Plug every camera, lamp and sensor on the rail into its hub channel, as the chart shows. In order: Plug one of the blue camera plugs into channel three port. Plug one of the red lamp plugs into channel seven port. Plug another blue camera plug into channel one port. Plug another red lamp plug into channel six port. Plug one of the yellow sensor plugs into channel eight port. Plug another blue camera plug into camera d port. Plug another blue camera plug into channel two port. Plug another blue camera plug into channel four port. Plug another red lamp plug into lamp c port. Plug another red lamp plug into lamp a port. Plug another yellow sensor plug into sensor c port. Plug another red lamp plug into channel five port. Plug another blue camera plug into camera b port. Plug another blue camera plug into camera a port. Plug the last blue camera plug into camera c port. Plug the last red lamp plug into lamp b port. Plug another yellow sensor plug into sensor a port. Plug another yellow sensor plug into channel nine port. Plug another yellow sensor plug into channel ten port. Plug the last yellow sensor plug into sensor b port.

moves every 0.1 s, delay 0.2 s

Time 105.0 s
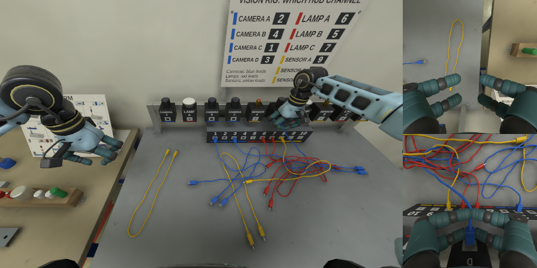C547 R588605354500600500400500496000t519495608i519506608m481513608r481487608e608546280 L429586302500600500400500501025t519521609i519479609m481479609r481521609e375553252 E500547

R499500510
R500500510
hold
hold
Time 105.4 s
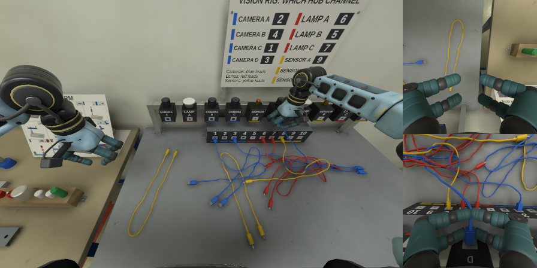C547 R588605356500600500400500495000t519495608i519506608m481513608r481487608e606546283 L429586302500600500400500501025t519521609i519479609m481479609r481521609e375553253 E500547

hold
hold
hold
R500500502t500510491i500484485m500483486r500517486
R500498498t500503496i500492492m500489492r500510492
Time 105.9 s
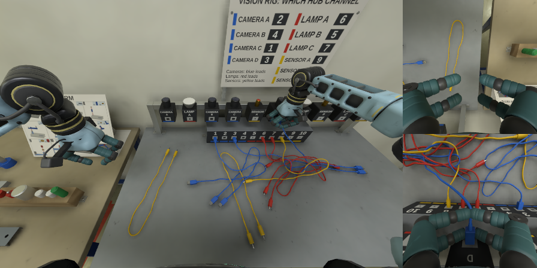C547 R588605357500600500400500495000t519495608i519506608m481513608r481487608e606546283 L429586302500600500400500501025t519521609i519479609m481479609r481521609e375553253 E500547

R499489491499499500500t500491500i500506499m500501499r500499499e506493493
R497480481499497500500t500489501i500514501m500507501r500493501e511488486
R488474462499488500500t500487502i500516502m500508501r500492501
R477476445500477500500t500490502i500511502m500507501r500493501
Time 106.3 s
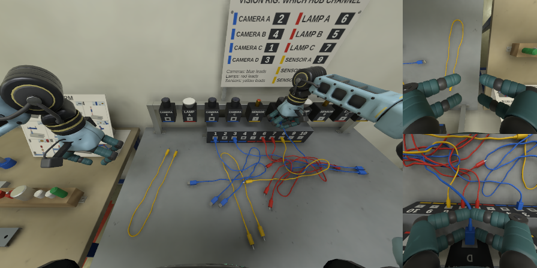C547 R588604354500600500400500495002t519490607i519508607m481514608r481485609e608544279 L429586302500600500400500501025t519521609i519479609m481479609r481521609e375553251 E500547

R467488439499466500500t500495500i500505500m500503500r500497500
R461499443499459500500t500498500i500501500m500501500
R457508455498455500500
R455511464498453500500
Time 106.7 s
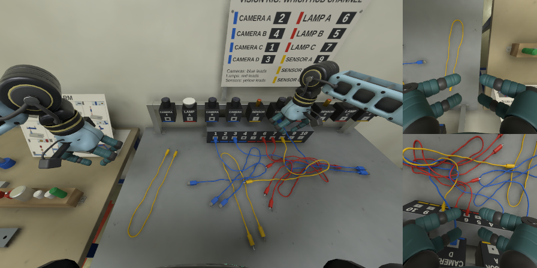C547 R579597337501600501406501466026t519479609i519521609m481521609r481479609e616543269 L429586302500600500400500501025t519521609i519479609m481479609r481521609e375553252 E500547

R455513468498453501500
R454515468498453501500e494498509
R455518464499453501500e492498511
R455520461499452501500e491501513
